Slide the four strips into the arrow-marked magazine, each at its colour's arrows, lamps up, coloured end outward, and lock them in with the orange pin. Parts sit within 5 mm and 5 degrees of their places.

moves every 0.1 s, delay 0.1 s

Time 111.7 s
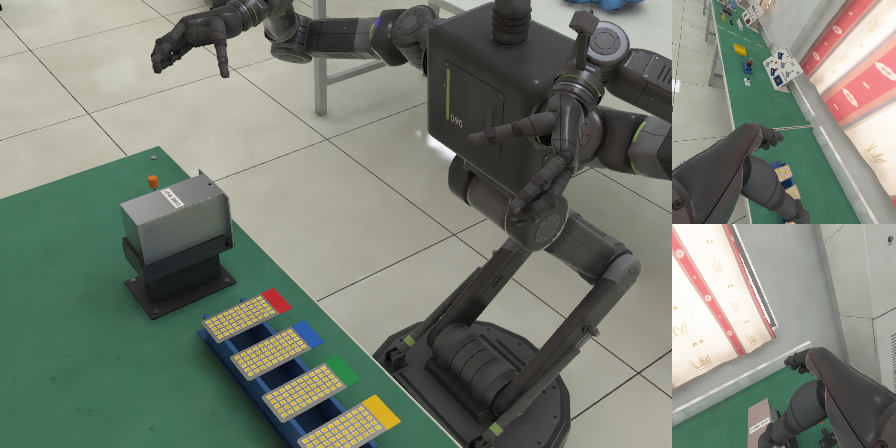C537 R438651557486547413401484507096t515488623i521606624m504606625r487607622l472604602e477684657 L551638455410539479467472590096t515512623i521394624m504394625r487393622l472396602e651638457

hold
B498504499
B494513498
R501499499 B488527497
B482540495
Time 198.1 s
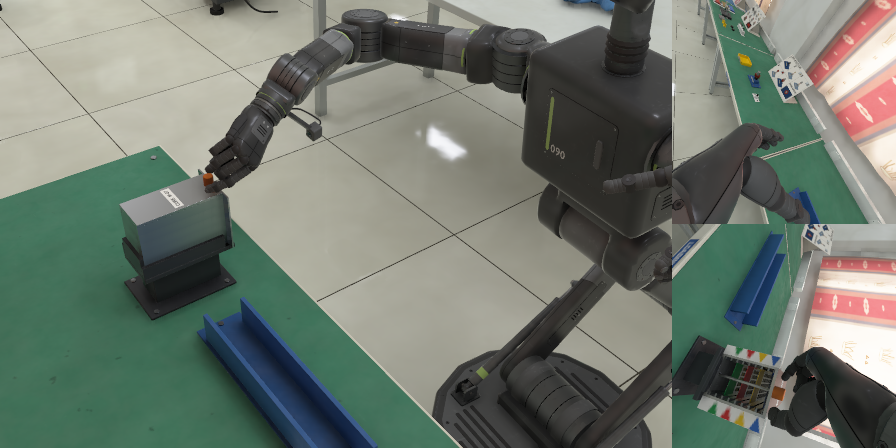C537 R446690529419557490512499401027t515518624i515576625m506543572r490540563l478539557e515668627 L587638428410539483471472591096t515512623i521394624m504394625r487393622l472396602e687638426

R508493502r500500502
R515489502r500500502l500500501
R522487503
R533488504
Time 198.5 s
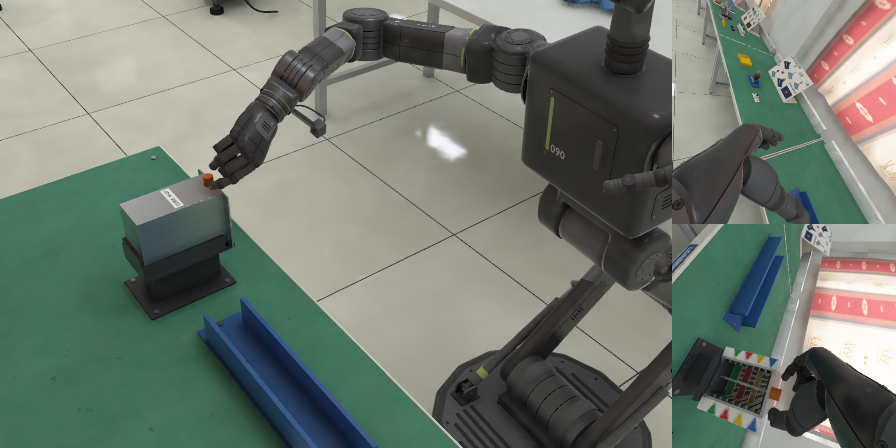C537 R449688529419557490512499401028t515517624i515576625m506543574r490540565l479539559e515668628 L587638428410539483471472591096t515512623i521394624m504394625r487393622l472396602e687638426

R542489506
R545490506e511494517
R541492505
R530494504
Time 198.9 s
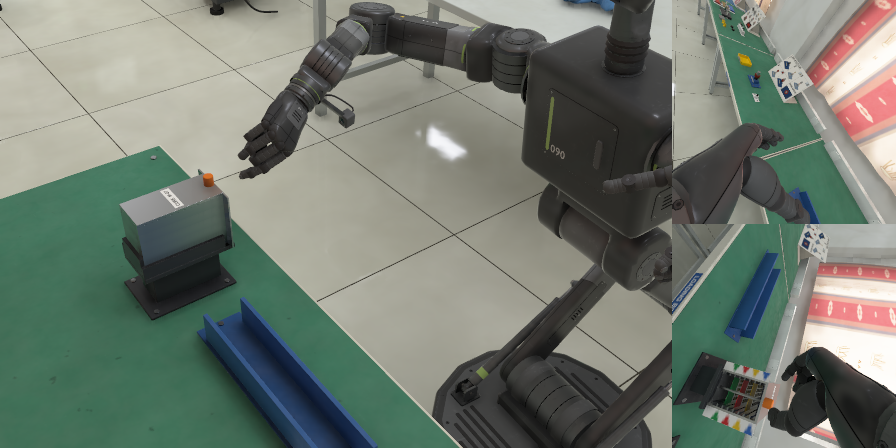C537 R463684531419557489512499401028t515517624i515576625m506543574r490540566l479539560e519667633 L587638428410539483471472591096t515512623i521394624m504394625r487393622l472396602e687638426

R520496502
R509498501
R503499500
hold
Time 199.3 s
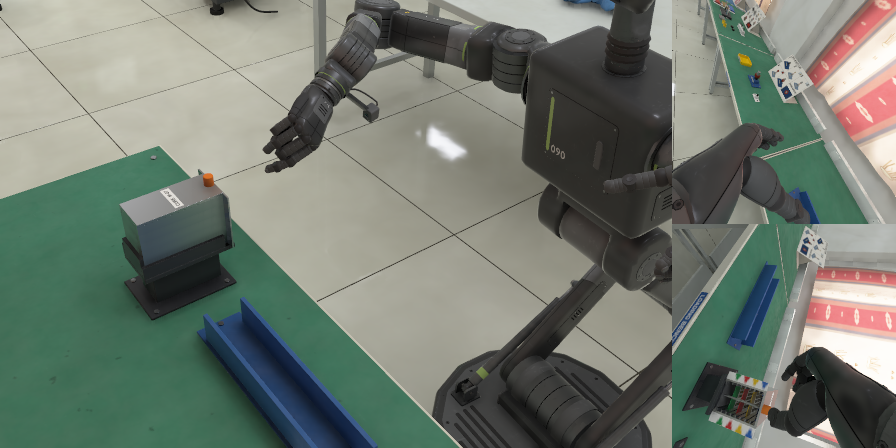C537 R472682532419557490512499401028t515517624i515576625m506543574r490540566l479539560e521666636 L587638428410539483471472591096t515512623i521394624m504394625r487393622l472396602e687638426

hold
hold
hold
hold
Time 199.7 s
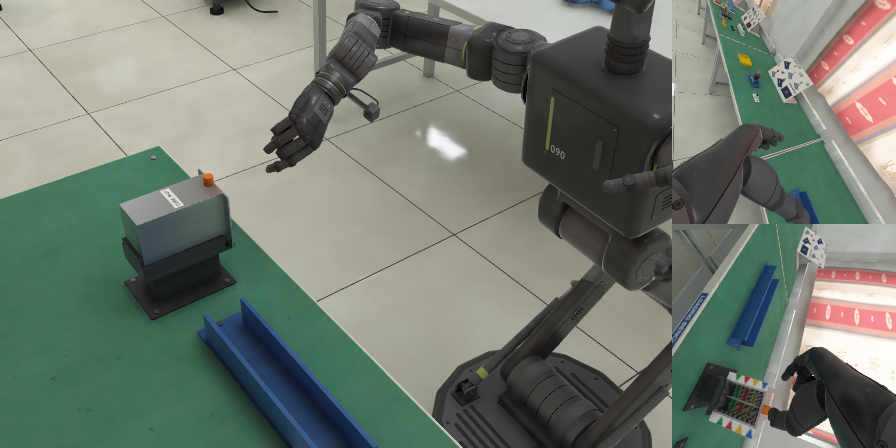C537 R472682532419557490512499401028t515517624i515576625m506543574r490540566l479539560e521666636 L587638428410539483471472591096t515512623i521394624m504394625r487393622l472396602e687638426

R499500500
hold
hold
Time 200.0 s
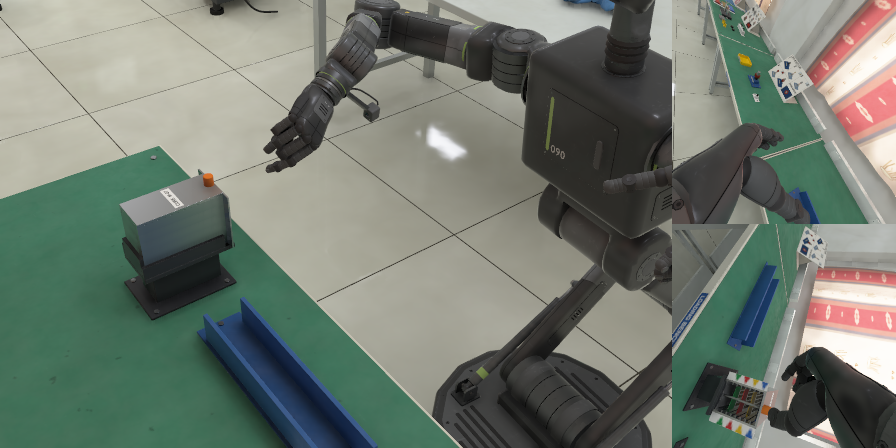C537 R472682532419557490512499401028t515517624i515576625m506543574r490540566l479539560e521666636 L587638428410539483471472591096t515512623i521394624m504394625r487393622l472396602e687638426

hold
hold
hold
hold
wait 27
done
